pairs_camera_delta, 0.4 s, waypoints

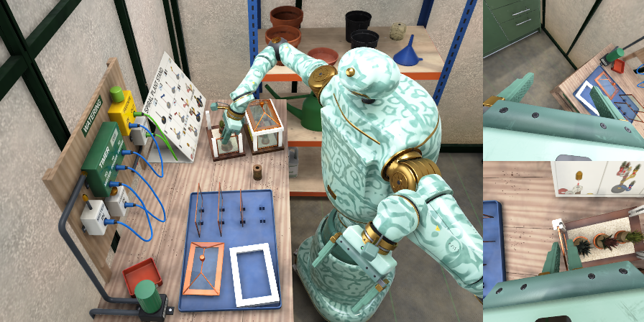R -69 -87 1575, -34 72 61, -20 -69 70, 15. L 205 262 841, -52 78 36, -58 -63 51, 110. Base. Camera 1154, -5 -70 -71

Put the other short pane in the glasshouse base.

R: position x=+0 y=-4 z=-4 rotation rx=+0.2 ry=-0.2 rz=-0.2 | L: position x=+0 y=-1 z=+0 rotation rx=+0.0 ry=+0.0 rz=+0.1 | base forward=+0 left=+0 turn_left=+0.0
